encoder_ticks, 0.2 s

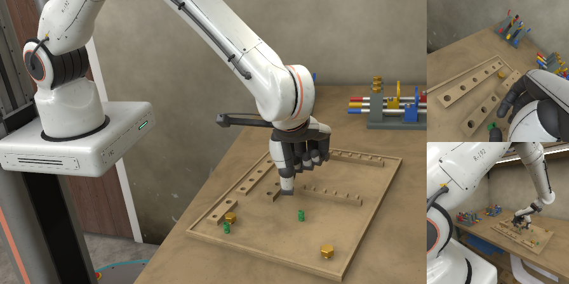R joints 17 44 89 16 79 -154, 607 -38 31, 0 0 -100, -5 100 0, 9, tips 25 45 154, 25 89 156, 9 61 105, -14 57 94, -31 55 85. Torso joints 546. Base. Camera 798 -847 541, -36 83 -42, 93 34 -13
2237,2546,3065,2230,2944,299,9,25,45,154,25,89,156,9,61,105,-14,57,94,-31,55,85,546,0,0,2048

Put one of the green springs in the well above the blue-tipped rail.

2233,2554,3071,2242,2922,298,9,25,45,154,25,88,156,9,61,105,-14,57,94,-30,55,85,546,0,0,2048
